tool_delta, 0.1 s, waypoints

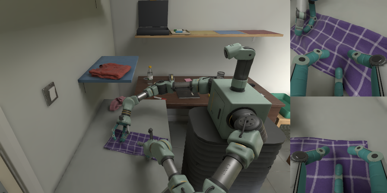R -168 726 781, -20 64 -74, -79 33 51, 45, tips 0 -30 147, 26 15 147, -26 16 147. L -9 726 714, -31 64 70, 77 -26 58, 45, tips 0 30 146, 26 -15 146, -27 -15 147. Base. Camera 1543, -1 48 88, 100 2 0

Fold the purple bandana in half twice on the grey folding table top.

R505491514511496495502t500500500i500500500m496501501 L493515505510503494507t500500500i500500500m489500501 B499500500
